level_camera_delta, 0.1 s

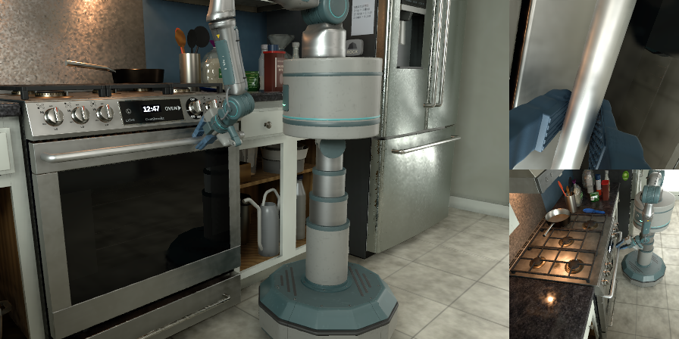R -191 225 1492, -57 57 59, 40 82 -41, 22. Camera 704, 0 21 98, 100 1 0

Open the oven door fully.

R512502489500500500479
